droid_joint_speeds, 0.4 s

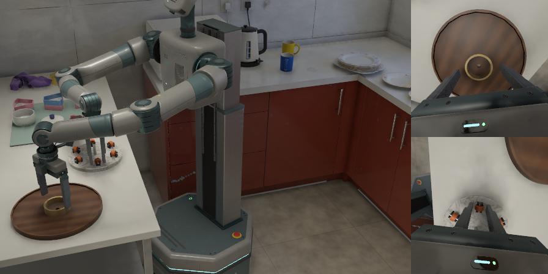R joints 77 13 -83 100 -103 96 15, 545 29 38, 0 0 -100, 95 -32 0, 40. L joints 88 19 -94 49 -88 85 -135, 798 211 62, 0 0 -100, -26 97 0, 120. Torso joints 672. Base. Camera 1265 1701 1104, -53 -70 -48, -79 61 0

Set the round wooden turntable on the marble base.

[0.12, 0.09, 0.10, 0.14, 0.16, 0.11, 0.05, 0.69, -0.09, -0.03, -0.02, -0.04, -0.03, -0.09, -0.01, 0.06, 0.000, 0.000, 0.000, 0.000]
